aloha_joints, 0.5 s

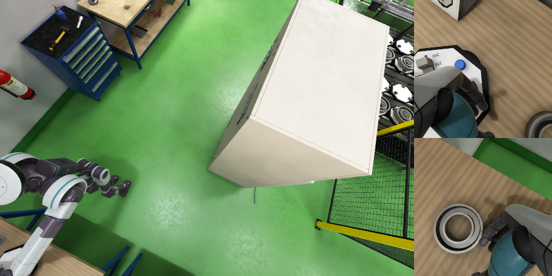R joints 75 61 -57 88 79 -82 116, 752 -408 146, 16 70 -69, 5 -71 -70, 50, tips 21 23 153, 30 93 155, 5 93 154. L joints 113 6 -115 69 107 -58 128, 790 -201 150, -15 -70 -70, -34 -63 70, 40, tips 22 -27 153, 30 -88 154, 5 -88 155. Torso joints 522. Base. Camera -265 916 1769, -33 -3 -95, -39 92 11
[1.979, 0.105, -2.006, 1.208, 1.862, -1.020, 2.228, 0.34, 0.022, -0.027, 0.153, 0.030, -0.088, 0.154, 0.005, -0.088, 0.155, 1.304, 1.064, -1.003, 1.537, 1.375, -1.430, 2.020, 0.42, 0.021, 0.023, 0.153, 0.030, 0.093, 0.155, 0.005, 0.093, 0.154, 0.522, 0.000, 0.000, 0.000]

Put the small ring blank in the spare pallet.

[1.979, 0.105, -2.006, 1.207, 1.862, -1.021, 2.226, 0.34, 0.022, -0.027, 0.153, 0.030, -0.088, 0.154, 0.006, -0.088, 0.155, 1.303, 1.064, -1.003, 1.536, 1.375, -1.430, 2.019, 0.43, 0.021, 0.023, 0.153, 0.030, 0.093, 0.155, 0.006, 0.094, 0.154, 0.522, 0.000, -0.031, 0.022]
